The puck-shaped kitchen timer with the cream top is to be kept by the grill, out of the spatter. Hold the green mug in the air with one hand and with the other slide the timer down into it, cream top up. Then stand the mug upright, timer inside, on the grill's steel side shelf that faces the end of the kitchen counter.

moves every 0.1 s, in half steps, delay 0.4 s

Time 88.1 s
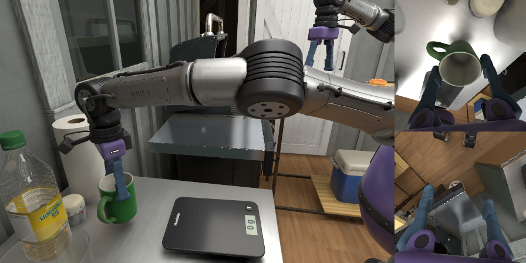C523 R600532447498600492413494452100e673498480 L452580366500600500445499584081e527517338

R480520516473524508500 L569470568499504498500
R478518514473524508500 L573486573
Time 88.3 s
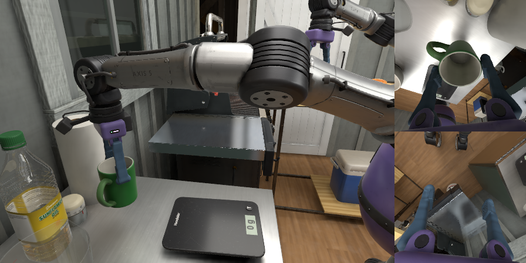C523 R598534448495598483409488461100e673501483 L454570368499600500445499584081e529513338

R478518514473524508500 L575494573502502499500
R480518516475524507500 L575494573502504499500
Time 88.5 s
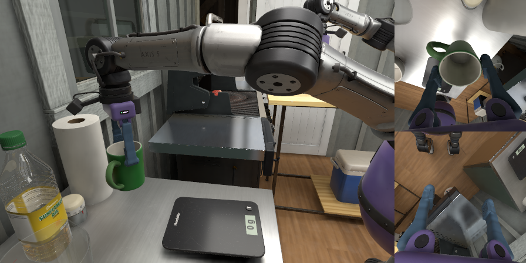C523 R595536450491596473406483470100e674505486 L460563373499600500446500584081e531507337

R478520514475524507500 L576492575e515468518
R476520515473524508500 L576492575500504500500
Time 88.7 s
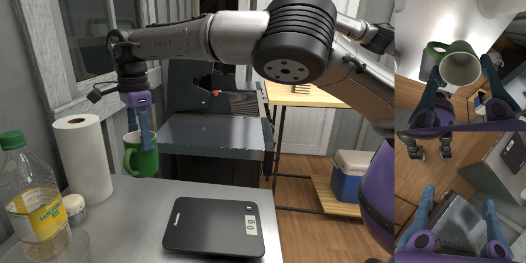C523 R593538452485592464404478481100e675509489 L468560381499600499447500585081e533503336

R476520515473524508500 L573494573
R475520513473524508500 L573496573501502497500
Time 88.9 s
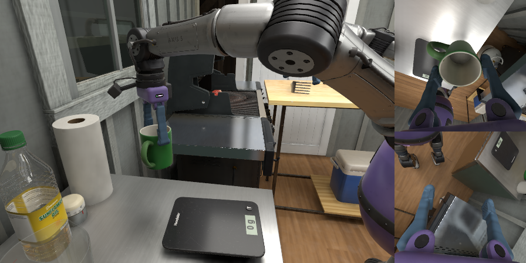C523 R590540453480588457404474493100e677514491 L476560389499600500448500585081e535500336

R472522512474524505500 L575496573501504497500e505490530
R472522512474524505500 L575498573e496502529
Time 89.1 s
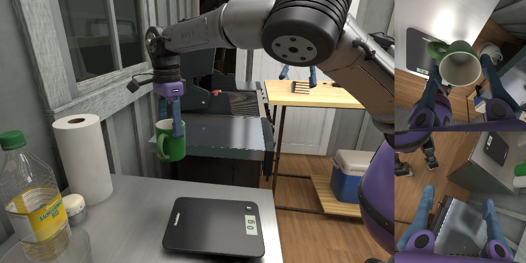C523 R588543455473583450404472505100e678518494 L484559398499600499449500586081e537496337

R471522513473524508500 L573498573500504500500e493506532
R471522513473524508500 L573498573e490510538
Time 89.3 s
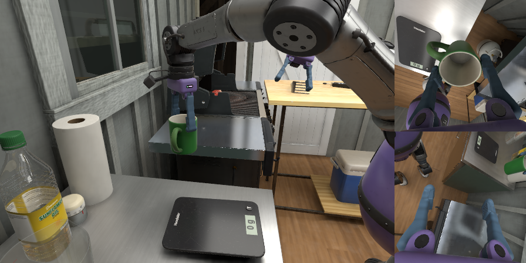C523 R585545457466576445406470517100e680522496 L492559406499600499450500587081e539493340

R470524511475524507500 L575500573502504499500e489514540
R468524512475524507500 L575502573e493514545
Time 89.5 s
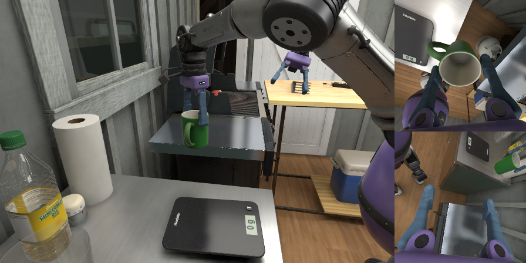C523 R582547458460570441409471528100e681527498 L501559414499600499451500587081e539492344

R466524512473524508500 L573500572502502499500e492518554
R467522514473524508500 L573500573500504500500e498514560
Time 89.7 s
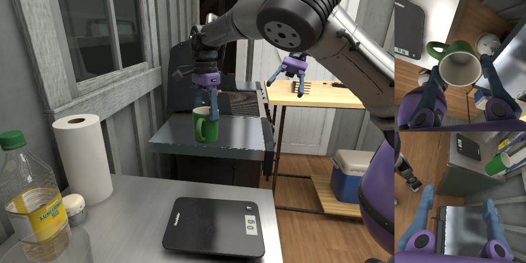C523 R578550459452562438413472540100e682532499 L509559423499600499453500588081e538492348

R469522513475524507500 L573502573e504510564
R468524512475524507500 L575500571502502499500e509508567
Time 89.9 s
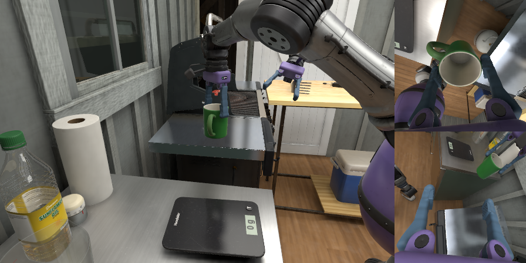C523 R575553460445555437417475550100e683537500 L517559431499600499454500589081e537493353

R468524512473524508500 L569500567502504499500e514506563
R468522512473524508500 L560500559e504526558
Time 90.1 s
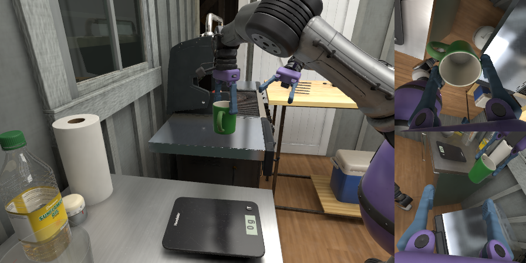C523 R571555462438547437423479560100e684542500 L525559439499600500455500589081e537495359

R470522511475522507500 L544500544e490542544
R474520510479520506500 L526500525e487540528
